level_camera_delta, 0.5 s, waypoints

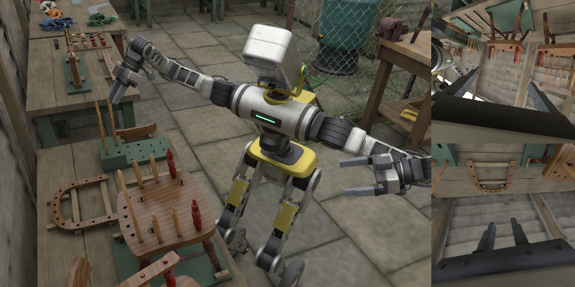R -348 609 1113, -49 79 -38, 60 -1 -80, 33. L 370 615 715, -92 34 20, -21 0 -98, 110. Base. Camera 1089, 2 58 81, 100 -3 0

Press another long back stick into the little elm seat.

R453575656500505503500 L500500500
